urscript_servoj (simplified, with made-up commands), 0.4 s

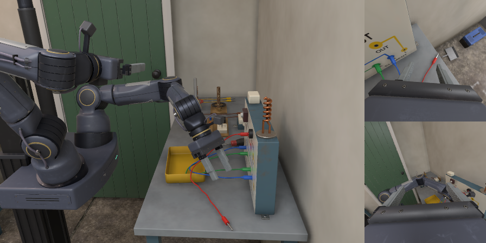R joints -7 -17 -28 110 56 87 86, 329 -205 486, 32 94 -13, 94 -33 -12, 110. L joints -1 85 71 73 73 -65 39, 591 -171 137, 45 -35 -82, -61 -79 0, 60. Torso joints 543. Base. Camera 573 -1003 625, -11 93 -36, 99 9 -5
right: servoj([-0.1167, -0.2952, -0.4881, 1.9121, 0.9783, 1.5159, 1.5019])
right: rq_move(0)
left: servoj([-0.0200, 1.4801, 1.2458, 1.2817, 1.2783, -1.1317, 0.6849])
left: rq_move(117)
set_torso([0.543])
set_base([0.000, 0.000, 0.0000])

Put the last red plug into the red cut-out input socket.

right: servoj([-0.1170, -0.2955, -0.4869, 1.9109, 0.9785, 1.5157, 1.5046])
left: servoj([-0.0966, 1.6163, 1.1903, 1.1536, 1.2574, -1.0009, 0.5725])
set_base([0.000, 0.000, -0.0001])
